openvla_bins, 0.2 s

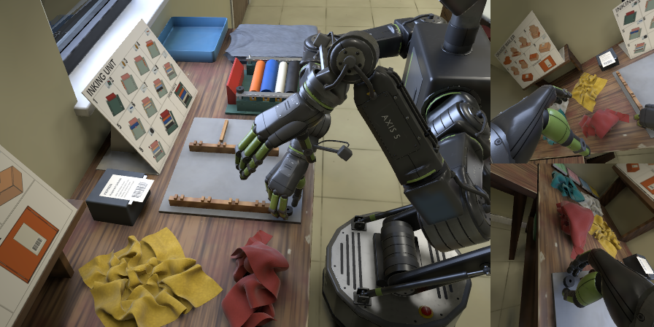R 106 109 1058, 5 73 68, -68 53 -51, 31, tips 15 24 124, 24 69 125, 6 70 125, -10 40 66, -21 39 60. L 55 -5 744, 4 74 67, 99 -10 5, 96, tips 15 12 123, 21 -106 124, 4 -106 125, -13 -107 122, -28 -104 102. Base. Camera 829, -5 -74 -67

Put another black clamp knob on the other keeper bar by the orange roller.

128 130 131 128 128 128 61 128 129 128 128 126 128 128 126 128 128 128 128 128 128 128 128 128 128 128 128 128 255 128 128 128 128 128 128 128 128 128 128 128 128 128 128 128 128 128 128
